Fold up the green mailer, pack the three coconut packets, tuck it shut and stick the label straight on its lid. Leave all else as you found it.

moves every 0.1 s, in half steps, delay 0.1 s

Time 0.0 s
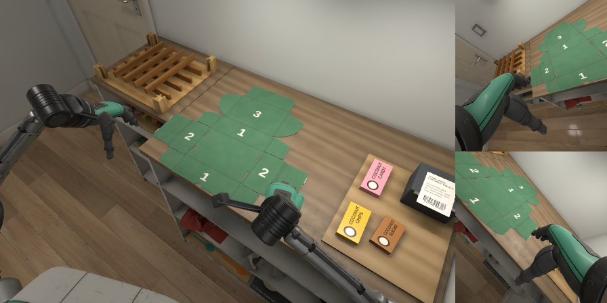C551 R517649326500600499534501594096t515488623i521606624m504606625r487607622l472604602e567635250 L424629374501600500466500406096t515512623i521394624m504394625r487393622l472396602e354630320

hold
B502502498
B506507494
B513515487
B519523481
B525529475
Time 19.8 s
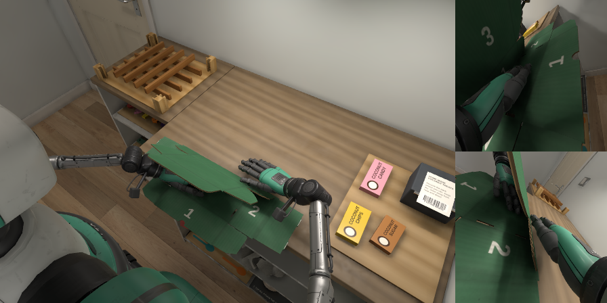C551 R515688365476595517441471575030t558603574i527644597m505654602r482645597l460621588e525639260 L460695371527596500404526505031t555396574i527356596m504345599r482355597l461377585e342644366

R540482514497496488500 Lr502513513
R544482506495496485500 Lm501521519
R546482494492502481500t502499500l499504495 Lm501522519
R546484484489512480500t501499500e520468481 Li501513512r501512511
R538484469483526481500t501500500 Lm500522519
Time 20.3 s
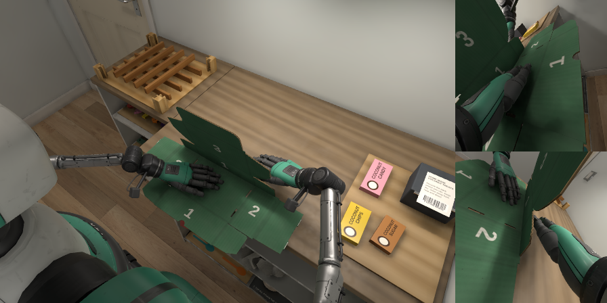C551 R526684366488599512438483577031t558603575i527644597m505654602r482645597l461619590e527635264 L461694372527596500404527505030t555396574i527357597m505346600r483355598l461377585e342644366

R533482456478538484500
R527484457479538486500 Lm500522519
R523488466483530489500t500500499 Li501512512m501522520
R514494480490518494500 Lm501523520
Rt499500500
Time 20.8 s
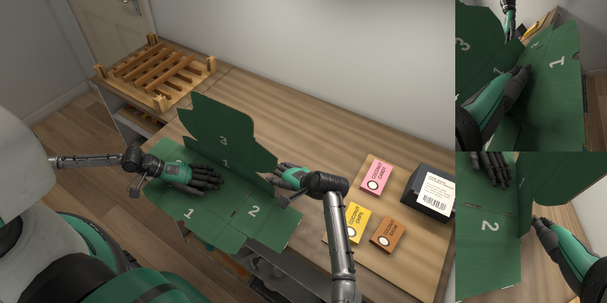C551 R534680355502600496462504592030t557603574i527644597m505654602r482645597l461620589e532626254 L461694372527596500404527505030t555396574i527357597m504346601r482356598l461377585e342644366

Li501512511
R499500504498500500500t498501500 Li501511511
Lm501524520r502511510
Rt501500500
R500502502t500501500 Li501511510
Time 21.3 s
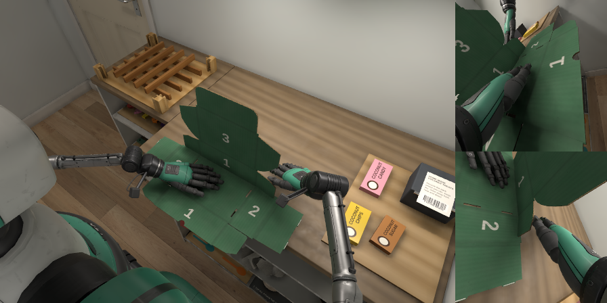C551 R535680355503600495464506593029t554604574i527644597m505654602r482645597l461620588e532626253 L461694372527596500404527505030t555396574i527357598m504346601r482356598l461377585e342644366

Rt501500500
Rt502499500
R501502504 Lm501525520
Lr501510510
R501502504
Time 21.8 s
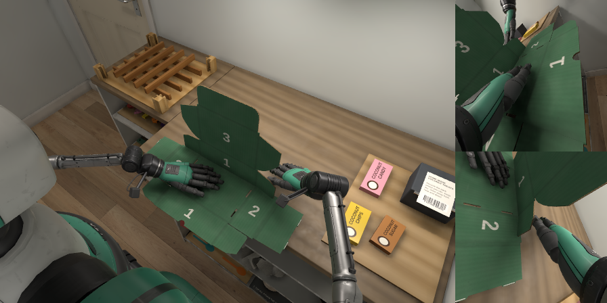C551 R535680355503600495464505593029t555604574i527644597m505654602r482645597l461621588e532626253 L461694372527596500404527505029t555396574i527357598m504346601r482356598l461377585e342644366

hold
Lm500525521r501509509
Ri500499501 Li501510509
Rt513489507i499493509m499495505r500499502l500499500
Rt522463524i497481518m499484514r501492508l501500500
Rt510433541i495472522m499469520r503481516l504495505
Rt474412543i496473517m500466515r504475517l508491508 Lm501526522
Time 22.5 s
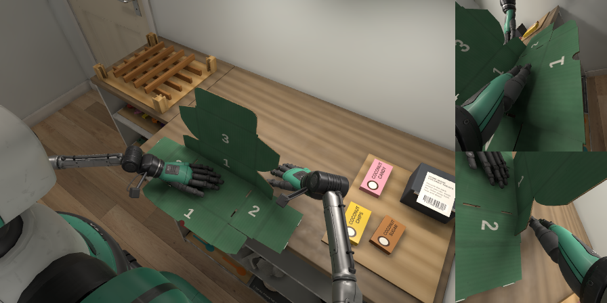C551 R535680355502600495464505593033t567593582i525635606m504647608r483642600l461619590e532626253 L461694372527596500404527505030t555396574i527357597m504346601r482355598l461377585e342644366

Rt446413527m500475509r504477513l509489509 Li500511510r501509509
Rt451444508i499490504m500486504r502485507l506494505 Lm500527522
Rt477476498m500491502r501489505l503496503 Li500510510
Rt494491497r500493503
Rt495497499 Lr501508508
